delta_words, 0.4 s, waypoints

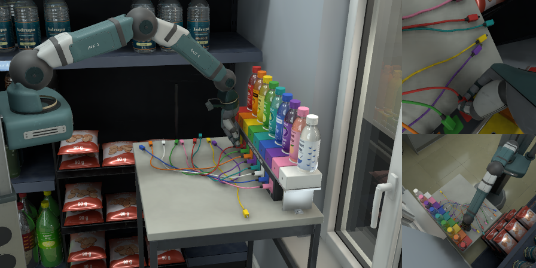R 137 709 1584, 40 79 -47, -16 57 81, 0, tips 17 36 124, 16 57 125, 7 45 63. Base. Camera 752, 1 39 92, 100 -1 0

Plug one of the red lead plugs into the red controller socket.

R right 13 up 1 tipaway 0t503531485i507469484m500500500 B500500500
